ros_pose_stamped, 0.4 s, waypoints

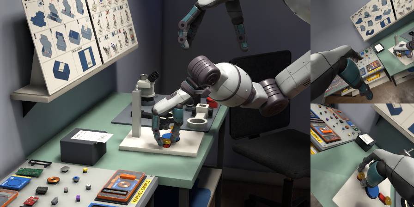R 742 146 47, 1 0 -100, 97 25 1, 10, tips 7 37 154, 38 78 156, 8 55 88. L 567 445 426, 0 0 -100, -100 0 0, 119, tips 22 14 152, 30 -130 154, 6 -130 154. Base. Camera 436 1715 662, 21 -93 -30, -98 -22 1
right_pose: {position: {x: 0.7424, y: 0.1463, z: 0.0470}, orientation: {x: 0.612, y: 0.791, z: 0.002, w: 0.004}}
right_gripper: {position: 0.0097}
right_thumb: {thumb_x: 0.0075, thumb_y: 0.0369, thumb_z: 0.1537}
right_index: {index_x: 0.0376, index_y: 0.0785, index_z: 0.1558}
right_middle: {middle_x: 0.0084, middle_y: 0.0554, middle_z: 0.0881}
left_pose: {position: {x: 0.5669, y: 0.4445, z: 0.4262}, orientation: {x: 0.707, y: -0.708, z: 0.001, w: 0.000}}
left_gripper: {position: 0.1190}
left_thumb: {thumb_x: 0.0215, thumb_y: 0.0136, thumb_z: 0.1519}
left_index: {index_x: 0.0299, index_y: -0.1296, index_z: 0.1536}
left_middle: {middle_x: 0.0058, middle_y: -0.1301, middle_z: 0.1545}
base: {forward: 0.0000, left: 0.0000, turn_left: 0.000}

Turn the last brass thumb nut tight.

right_pose: {position: {x: 0.7423, y: 0.1465, z: 0.0472}, orientation: {x: 0.612, y: 0.791, z: 0.002, w: 0.004}}
right_gripper: {position: 0.0005}
right_thumb: {thumb_x: 0.0109, thumb_y: 0.0501, thumb_z: 0.1528}
right_index: {index_x: 0.0359, index_y: 0.0652, index_z: 0.1537}
right_middle: {middle_x: 0.0084, middle_y: 0.0554, middle_z: 0.0877}
left_pose: {position: {x: 0.5669, y: 0.4446, z: 0.4262}, orientation: {x: 0.707, y: -0.708, z: 0.001, w: 0.000}}
